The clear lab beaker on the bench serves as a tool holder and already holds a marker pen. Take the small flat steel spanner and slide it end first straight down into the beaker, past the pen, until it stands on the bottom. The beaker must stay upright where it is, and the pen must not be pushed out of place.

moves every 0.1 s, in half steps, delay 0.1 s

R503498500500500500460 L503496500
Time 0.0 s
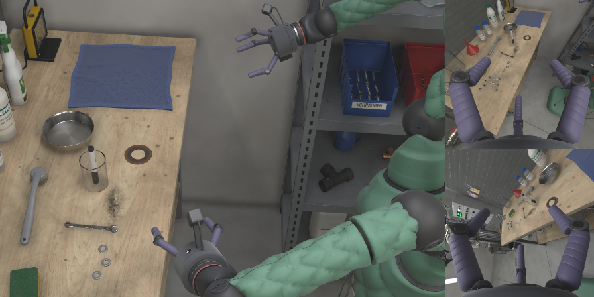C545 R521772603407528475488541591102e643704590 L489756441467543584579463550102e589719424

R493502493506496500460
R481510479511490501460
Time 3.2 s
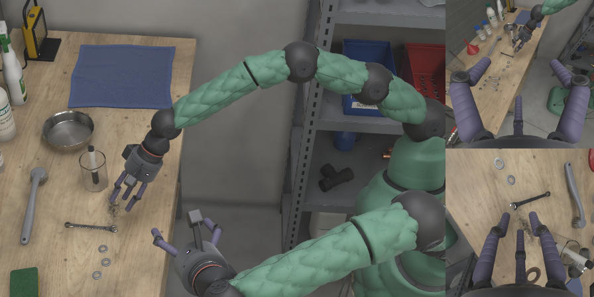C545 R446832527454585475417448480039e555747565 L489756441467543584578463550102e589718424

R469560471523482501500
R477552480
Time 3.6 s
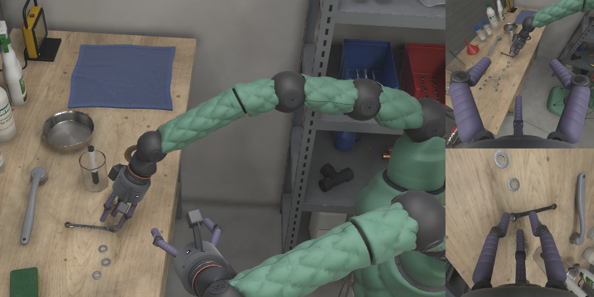C545 R440843521456588481419452465039e549762556 L489756441468543584578463550102e589718425

hold
hold
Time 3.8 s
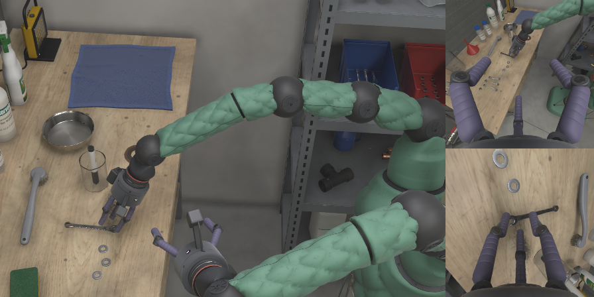C545 R439844521456588481420452465039e548765555 L489756441468543584578463550102e589718425

hold
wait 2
R505494503
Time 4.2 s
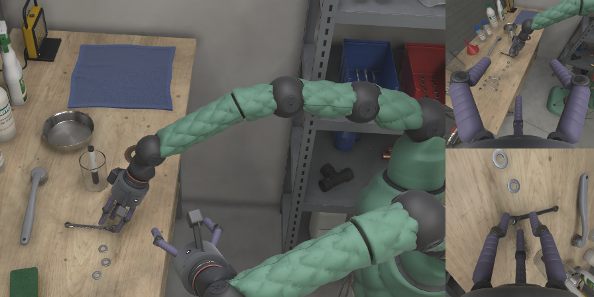C545 R439844521455587481420451466039e548765555 L489756441468543584578463550102e589718424

R507494505
hold
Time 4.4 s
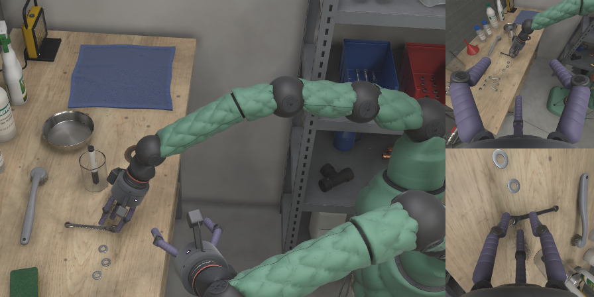C545 R440844521455587481420451466039e548765555 L489756441468543584578463550102e589718424

hold
hold
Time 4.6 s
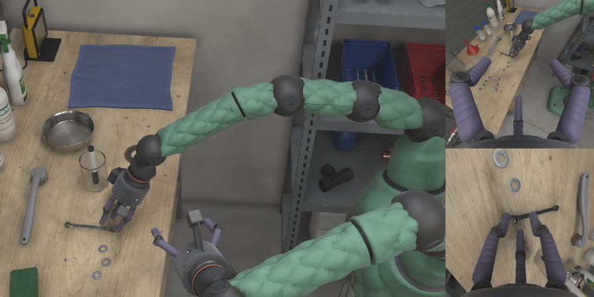C545 R440844521455587481420451466039e548764555 L489756441468543584579463549102e589718424

hold
R504498502
R504504502500498500500
R504508502
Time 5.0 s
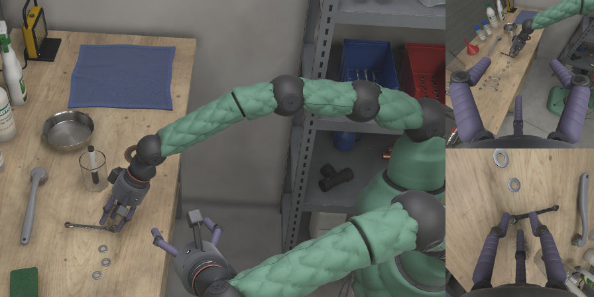C545 R440844521455587481420451466039e548764555 L489756441468543584579463549102e589718424

R501510501
R501510501
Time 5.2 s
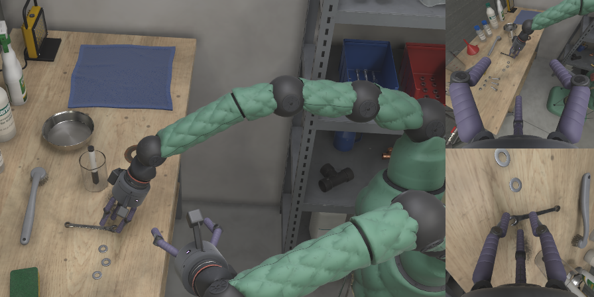C545 R440845521456588481420452465039e548764555 L489756441468543584579463550102e589718424

R503510503
R504510502
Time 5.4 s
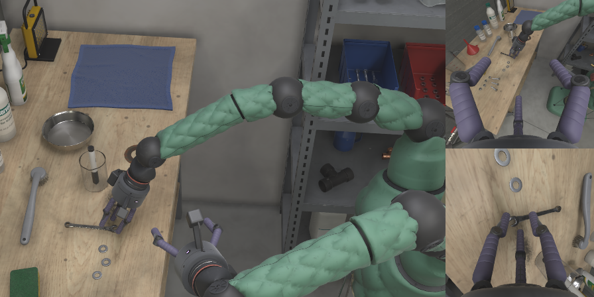C545 R440847521456588481420452465039e548765555 L489756441468543584578463550102e589718424

R504508502
R504506502
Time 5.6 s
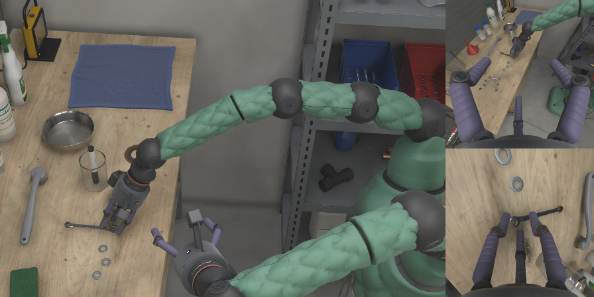C545 R440848521456588481420452465039e548766555 L489756441468543584579463550102e589718424

hold
hold
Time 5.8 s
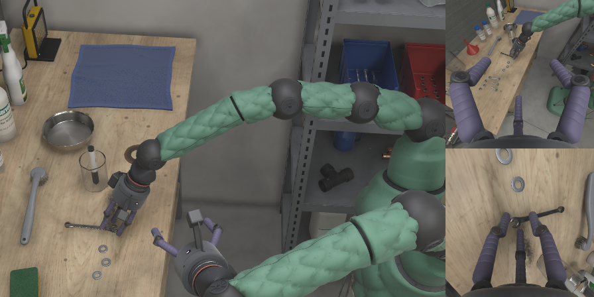C545 R440848521456587481420452465039e548766555 L489756441468543584579463550102e589718424

hold
R503502503
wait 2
R503504503500500500461
R503506503
hold
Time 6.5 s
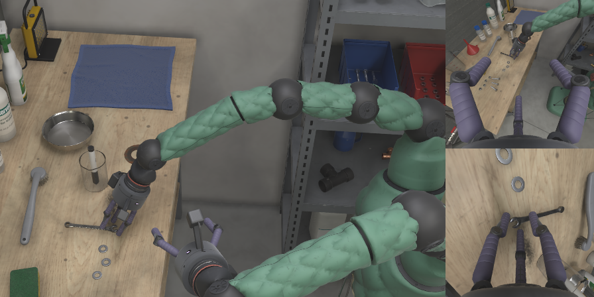C545 R440848521456587480420451465039e548767555 L489756441468543584579463550102e589718424

hold
hold
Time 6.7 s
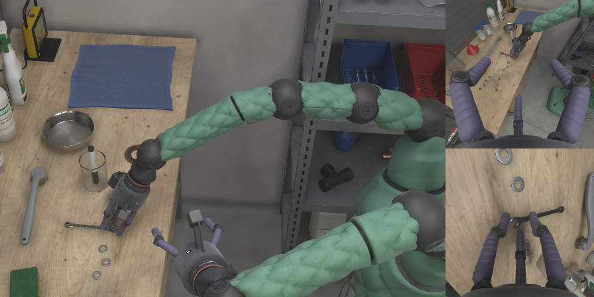C545 R440848522456587481420452465036e547767555 L489756441468543584579463549102e589718425

hold
hold
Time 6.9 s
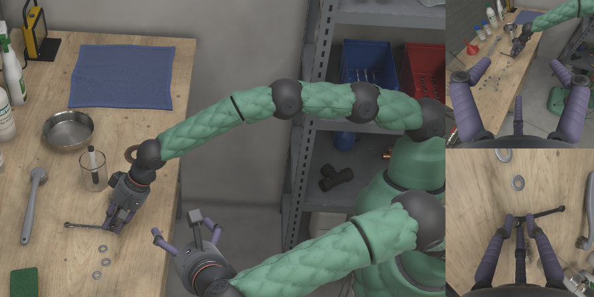C545 R440849522456587481420451465026e547767555 L489756441468543584579463549102e589718425

R504498499
R504474499
R504444499497504500500
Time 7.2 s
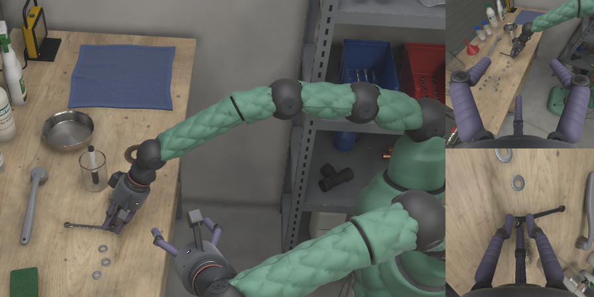C545 R440849522456587481420452465026e547767555 L489756441468543584579463549102e589718424

R503412500487512498500
R501396501476524494500
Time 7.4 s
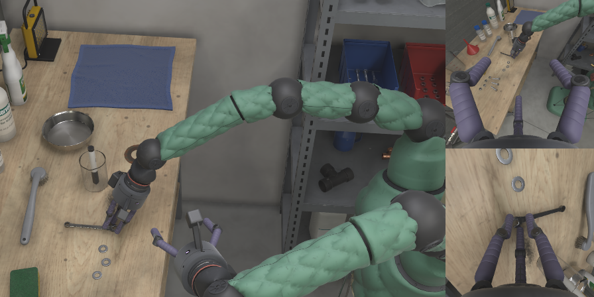C545 R440846521456588481420452465026e548765555 L489756441468543584578463550102e589718424

R504398502466530492500
R503402500464534492500
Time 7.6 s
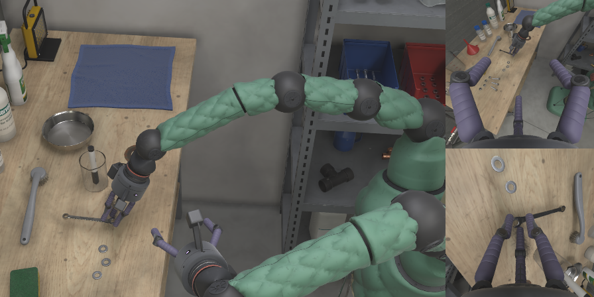C545 R440838521455587478417451472026e549761556 L489756441468543584579463549102e589718424

R503406500464534492500
R501410504465534491500
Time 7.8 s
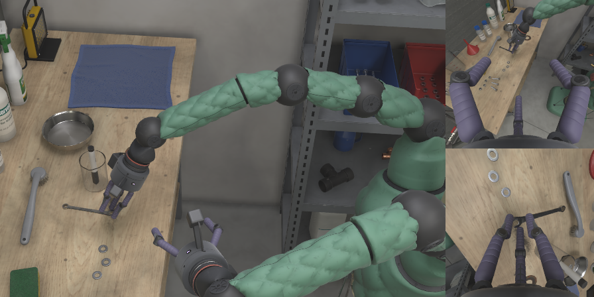C545 R440830521455586474414451485026e550756558 L489756441468543584579463550102e589718424

R501414507465534491500
R501420513465534491500
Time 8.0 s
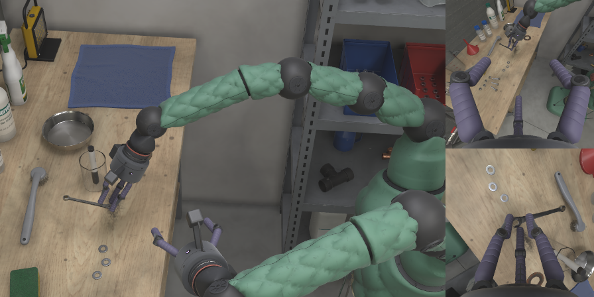C545 R440823521454584470412452499026e552753560 L489756441468543584579463549102e589718424

R500424518464534492500
R500430524464534492500
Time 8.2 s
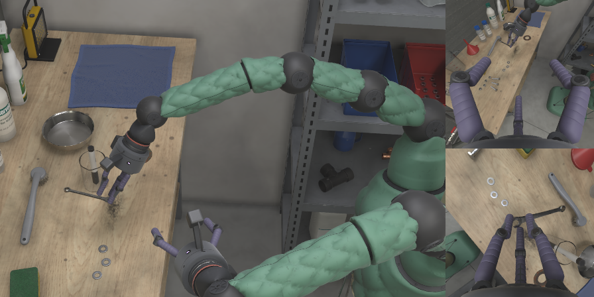C545 R440816522454582466412455512026e553750561 L489756441468543584579463549102e589718424

R498434528464534492500
R498438531464534492500
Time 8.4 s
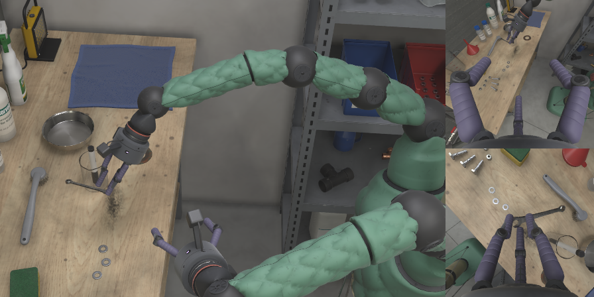C545 R439811523452579462412459526026e554747564 L489756441468543584579463549102e589718424

R497440532464534492500
R496444538465534491500
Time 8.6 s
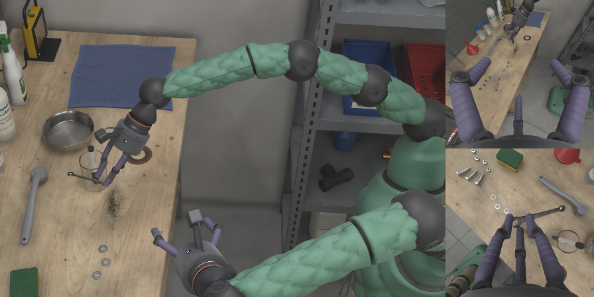C545 R439806526450576459415464538026e555745566 L489756441468543584579463549102e589718424

R496448541465534491500
R494450545464534492500
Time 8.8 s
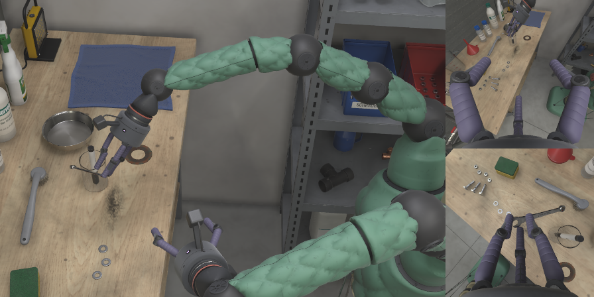C545 R439801528448573457418471550026e557743569 L489756441468543584579463549102e589718424

R496456546464534492500
R496460549464534492500
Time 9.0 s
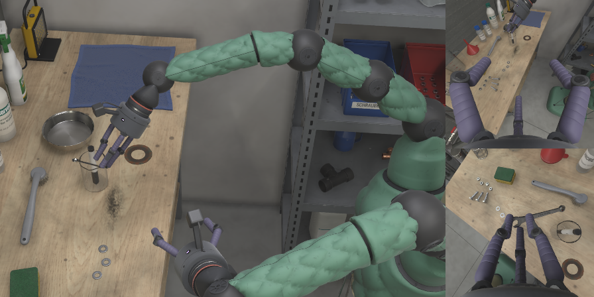C545 R438797532445570455423479560026e558741571 L489756441468543584579463549102e589718424

R496462549465534491500
R494464551465534491500
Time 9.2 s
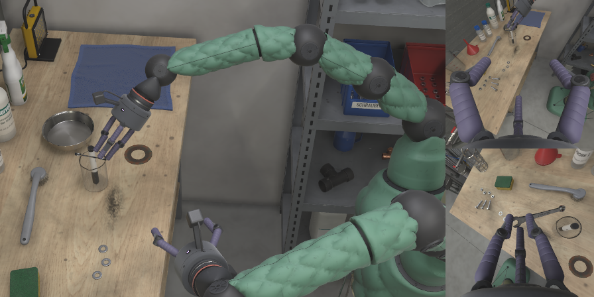C545 R437794536442567453429487569026e559740574 L489756441468543584579463549102e589718424

R494468551465534491500
R493470552465534494500
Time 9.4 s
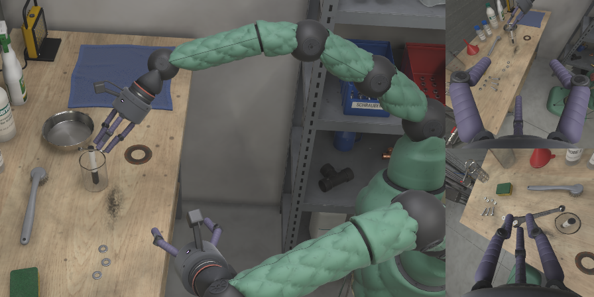C545 R437791540439564452436497577026e560738576 L489756441468543584579463549102e589718424

R495474552464534492500
R495478552464534492500
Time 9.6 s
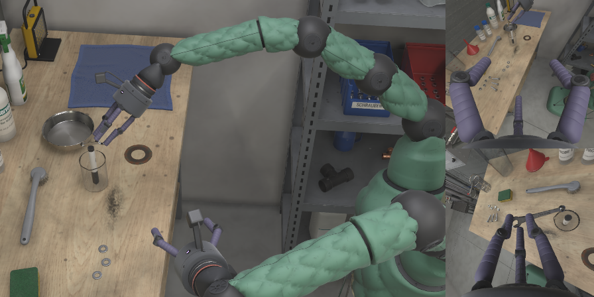C545 R436789544436560452444506583026e562737579 L489756441468543584579463549102e589718424

R494478551465534491500
R494482551465534491500
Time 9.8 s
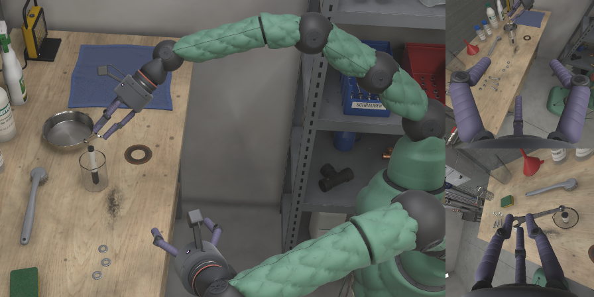C545 R435787548433556452453516587026e563736581 L489756441468543584579463549102e589718424

R494482548466534492500
R496484546465534494500
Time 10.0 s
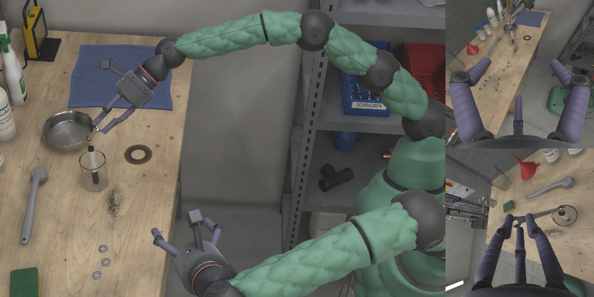C545 R434786552430554454462526589026e564736583 L489756441468543584579463549102e589718424

R497486545464534492500
R496488544464534492500
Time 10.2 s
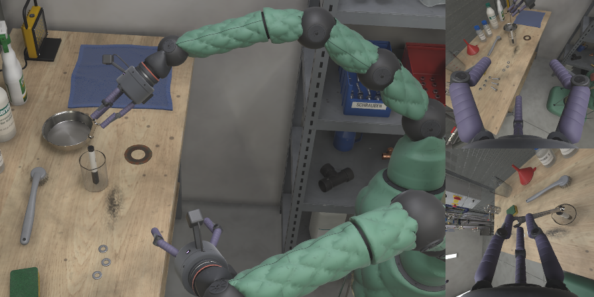C545 R434785555426551456471536589026e565735584 L489756441468543584579463549102e589718424

R496490538465534491500
R496494535465534491500
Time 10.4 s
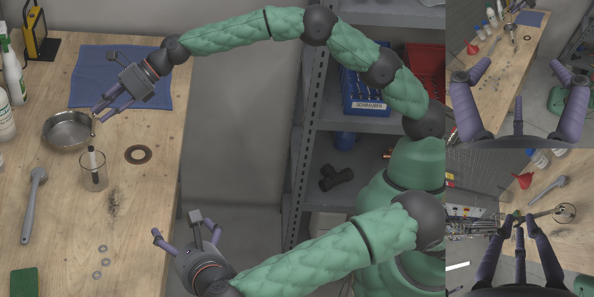C545 R433784559423548458481546587026e566734586 L489756441468543584579463549102e589718424

R497492532465534491500
R500492530465534491500
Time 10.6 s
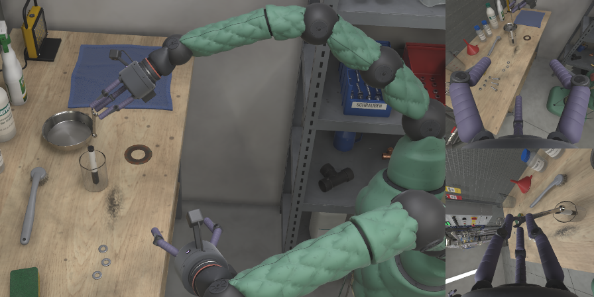C545 R432784562420546461491555583026e567734587 L489756441468543584579463550102e589718424

R500494524465534491500
R500494518466534492500
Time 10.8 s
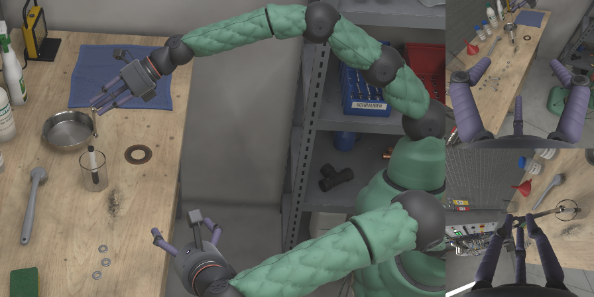C545 R432783564418544464500563577026e567733587 L489756441468543584579463549102e589718424

R501496513469530492500
R502496509475526496500
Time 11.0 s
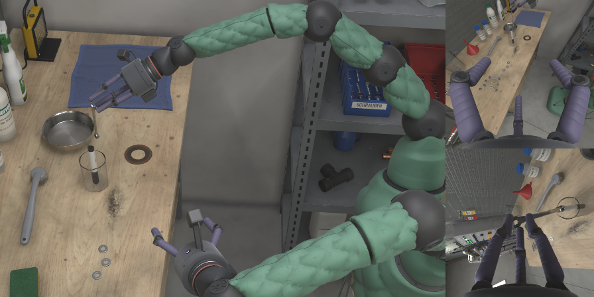C545 R432783566416543468509571570026e568733587 L489756441468543584579463550102e589718424

R502498506483516496500
hold
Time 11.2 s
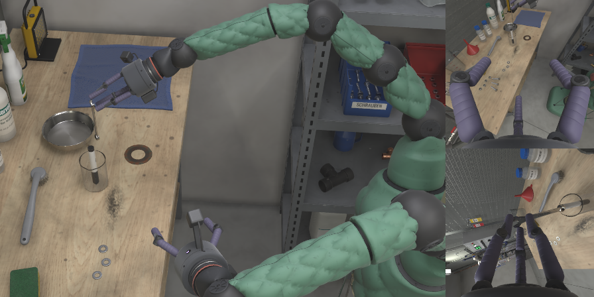C545 R432783567414542471516576563026e569732587 L489756441468543584579463550102e589718424

hold
hold
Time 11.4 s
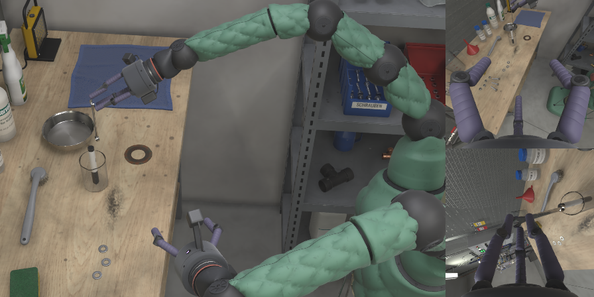C545 R432783567413542473519578560026e569732587 L489756441468543584579463550102e589718424

hold
hold
hold
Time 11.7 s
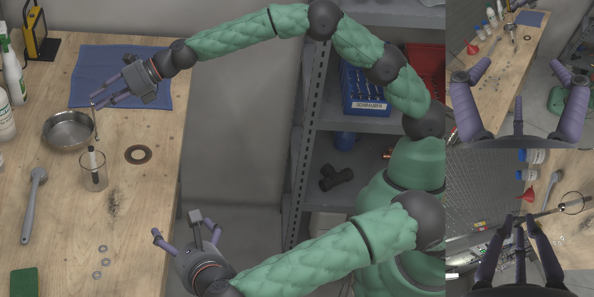C545 R432783567414542473519578560026e569732587 L489756441468543584579463550102e589718424

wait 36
R504508499500502500500
R506522498
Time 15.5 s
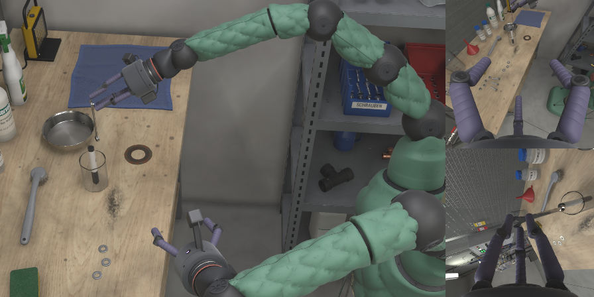C545 R432783567414542473519578560026e569732587 L489756441468543584579463550102e589718424

R506550495500504500500
R504572499
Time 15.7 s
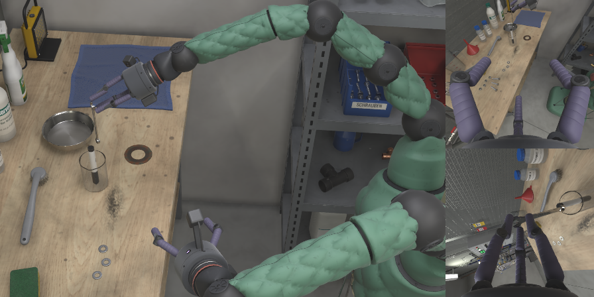C545 R432785566413542473519578560026e568732587 L489756441468543584579463550102e589718424

R504596502
R503608503e478572496
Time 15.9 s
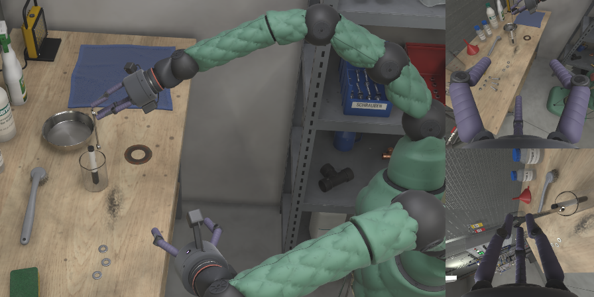C545 R432792566413542474520578560026e568734586 L489756441468543584579463549102e589718424

R504608504e482578495
R504600502499500501500e483578493
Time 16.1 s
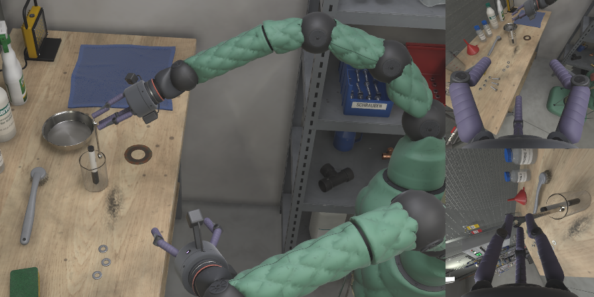C545 R432801566413542474520578560026e566740586 L489756441468543584578463550102e589718424

R505582503498500504500
R510566505497500505500
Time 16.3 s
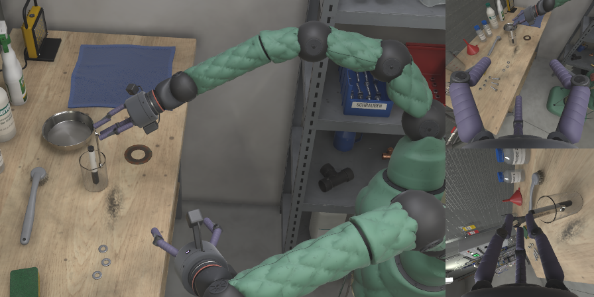C545 R432810566413542474520578559026e565746585 L489756441468543584578463550102e589719424

R511548506495500510500
R515534508492500512500
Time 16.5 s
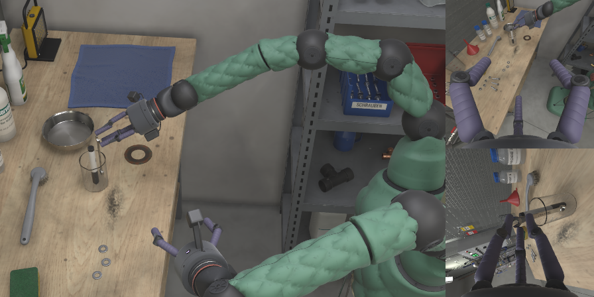C545 R432815567412540474519579559026e565752585 L489756441468543584579463549102e589718424

R514522509492500512500
R514518507492500512500
